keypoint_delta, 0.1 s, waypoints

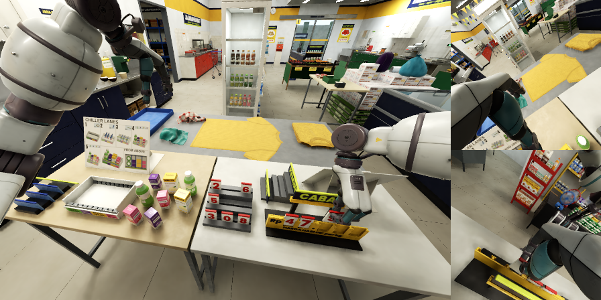R 378 471 281, 1 100 8, -14 8 -99, 2, tips 22 45 153, 30 69 154, 7 68 155. L -243 163 568, 0 100 0, -22 0 -98, 119, tips 22 14 152, 30 -130 154, 6 -130 154. Base. Camera 642, 0 60 80, 100 0 0

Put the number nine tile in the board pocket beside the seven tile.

R499505494493499503496500511t501516495i500490496m500492496 L500499499499501501499501501 B500500500
